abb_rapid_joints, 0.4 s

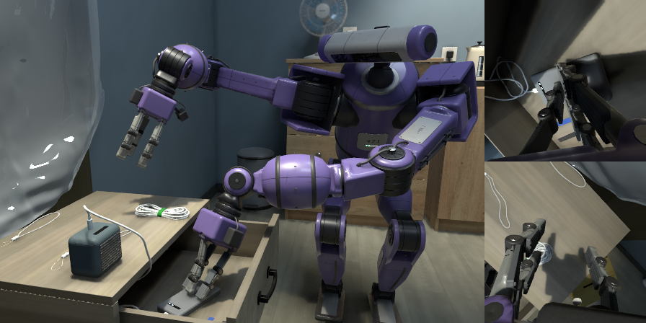R joints 137 138 -85 117 78 -82 66, 515 -610 690, 26 -40 -88, -83 -56 1, 70. L joints 120 1 -75 59 -137 66 -36, 660 -395 429, 42 -31 -86, -69 50 -52, 5. Torso joints 10. Camera 1401 -111 894, -95 -23 -23, -23 97 0
T_ROB_R: MoveAbsJ [137.1,138.1,-84.8,116.7,77.8,-82.5,66.4], vmax, fine, tool0;
T_ROB_R: g_MoveTo 69.9;
T_ROB_L: MoveAbsJ [120.2,0.7,-75.0,58.5,-137.0,66.1,-36.2], vmax, fine, tool0;
T_ROB_L: g_MoveTo 5.4;
Set_torso [10.5];

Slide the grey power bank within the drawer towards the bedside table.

T_ROB_R: MoveAbsJ [137.1,138.1,-84.8,116.6,77.9,-82.5,66.4], vmax, fine, tool0;
T_ROB_L: MoveAbsJ [120.5,0.1,-75.0,54.7,-136.4,61.6,-40.5], vmax, fine, tool0;
T_ROB_L: g_MoveTo 6.8;
